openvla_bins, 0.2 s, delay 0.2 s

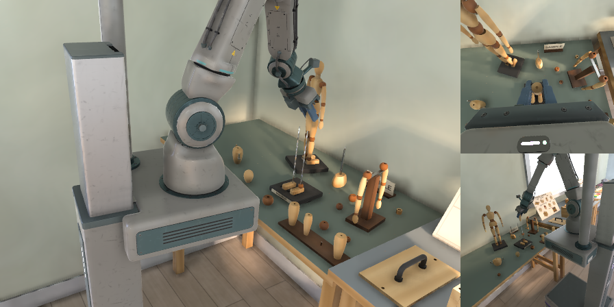R 250 -118 1286, 48 59 65, 56 36 -74, 21. Base. Camera 703, 4 -91 -41

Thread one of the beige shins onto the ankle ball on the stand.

128 131 130 128 128 128 26 128 128 128
